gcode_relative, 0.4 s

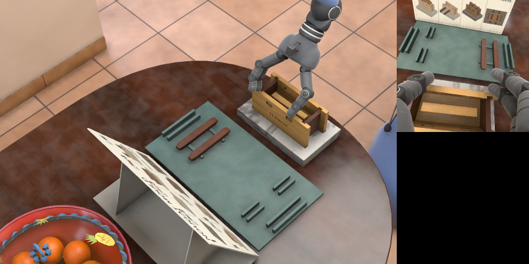R 750 1 151, 62 21 -76, 39 -92 7, 100, tips 0 -63 177, 15 59 178, -15 59 178. Camera 1318 983 1469, -21 -58 -79, -92 39 -5

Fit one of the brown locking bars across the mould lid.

G91 G1 X90.6 Y-0.3 Z-23.6 A-7.5 B13.9 C-4.1 S71.6
M100 (thumb) 0.0 9.5 0.0
M100 (index) 0.0 -14.0 0.0
M100 (middle) 0.0 -14.2 0.0
